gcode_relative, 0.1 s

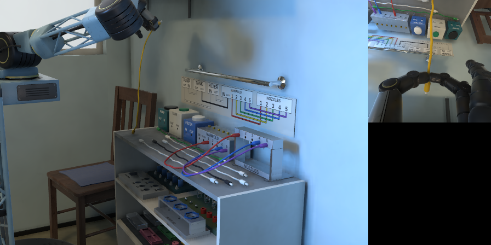R 614 -32 496, 67 -1 -74, 0 100 -1, 0, tips 0 -11 158, 30 95 176, 0 6 160, -30 94 177. Camera -270 -1702 491, 52 83 -21, 85 -53 0

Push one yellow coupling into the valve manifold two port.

G91 G1 X-1.4 Y-17.2 Z-16.1 A0.5 B3.6 C-0.7 S0.0
